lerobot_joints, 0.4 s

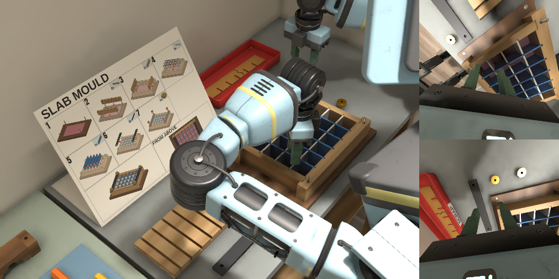R joints 125 29 -83 68 91 -101 -57, 625 -216 121, -1 0 -100, -99 -13 1, 44. L joints 129 22 -86 110 -80 94 -40, 422 44 113, 0 0 -100, 78 -63 0, 38. Torso joints 372. Base. Camera -92 717 971, 55 -46 -70, -66 -75 -2
{"right_j1.pos": 124.7, "right_j2.pos": 28.7, "right_j3.pos": -83.1, "right_j4.pos": 68.2, "right_j5.pos": 90.8, "right_j6.pos": -100.8, "right_j7.pos": -57.4, "right_grip.pos": 40, "left_j1.pos": 128.5, "left_j2.pos": 22.2, "left_j3.pos": -85.9, "left_j4.pos": 110.3, "left_j5.pos": -79.7, "left_j6.pos": 94.0, "left_j7.pos": -40.2, "left_grip.pos": 35, "t1.pos": 371.6, "forward.pos": 0.0, "left.pos": 0.0, "turn_left.pos": 0.0}

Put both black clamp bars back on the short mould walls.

{"right_j1.pos": 124.5, "right_j2.pos": 19.8, "right_j3.pos": -83.3, "right_j4.pos": 59.2, "right_j5.pos": 89.7, "right_j6.pos": -99.9, "right_j7.pos": -58.1, "right_grip.pos": 40, "left_j1.pos": 130.2, "left_j2.pos": 39.6, "left_j3.pos": -86.7, "left_j4.pos": 123.5, "left_j5.pos": -77.2, "left_j6.pos": 93.6, "left_j7.pos": -22.6, "left_grip.pos": 35, "t1.pos": 371.4, "forward.pos": -0.1, "left.pos": 0.0, "turn_left.pos": 0.0}
